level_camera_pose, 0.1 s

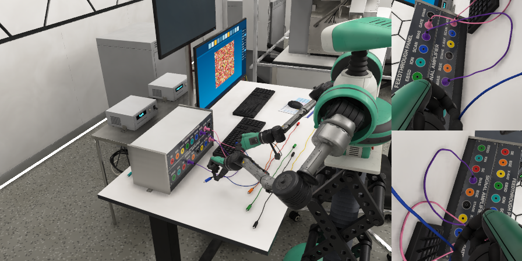R 164 954 1558, -39 51 77, -90 -2 -44, 0, tips 17 39 107, 19 52 109, 6 45 63, -10 43 56, -22 42 51. L 18 948 1298, -55 84 2, 19 15 -97, 0, tips 18 -40 107, 19 -52 108, 7 -45 63, -10 -43 56, -22 -42 51. Base. Camera 1031, -3 48 88, 100 6 0
R541738639461551577410498456000t500500500i500500500m500500500r500500500l500500500 L504737575445584502519515403000t500500500i500500500m500500500r500500500l500500500 B500500500

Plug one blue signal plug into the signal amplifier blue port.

R536739640453548574418506443000t502508496i502492494l501500500 L505737582443581513503518402000t501491495i502509495l501501500
